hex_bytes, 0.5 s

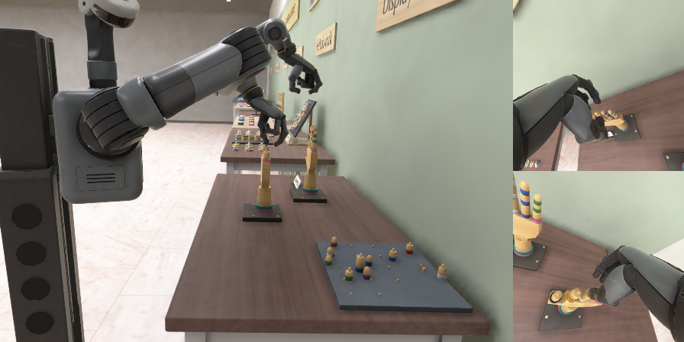R 52 173 1147, -1 100 2, 93 2 -36, 20, tips 17 29 123, 25 66 124, 6 66 125, -13 40 67. L 160 31 1271, 0 100 0, -95 0 -32, 14, tips 17 -25 107, 26 -68 110, 6 -44 75, -13 -40 67. Base. Camera 1156, 1 23 97, 100 -3 0

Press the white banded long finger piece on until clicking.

7FC8017DD7F9805802C027FC7E180C800800800800800800800800800800800800800800800DA5800800800800800800800800800800800800800800800
